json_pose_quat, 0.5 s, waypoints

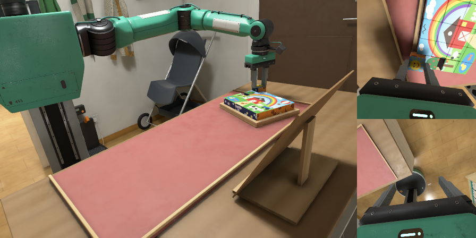R 515 -198 330, 0 0 -100, 0 -100 0, 110. L 368 776 81, -2 0 -100, -9 -100 0, 39. Base. Camera 1077 73 385, -83 38 -41, 46 88 -11
{"right": {"position": [0.515, -0.198, 0.330], "rotation": [0.001, 1.000, 0.000, -0.001], "gripper": 0.110}, "left": {"position": [0.368, 0.776, 0.081], "rotation": [0.000, -0.999, 0.043, 0.008], "gripper": 0.039}, "base": [0.000, 0.000, 0.000]}

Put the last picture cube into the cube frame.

{"right": {"position": [0.515, -0.199, 0.330], "rotation": [0.000, 1.000, 0.000, -0.001]}, "left": {"position": [0.370, 0.760, 0.077], "rotation": [0.000, -0.999, 0.043, 0.007], "gripper": 0.035}}
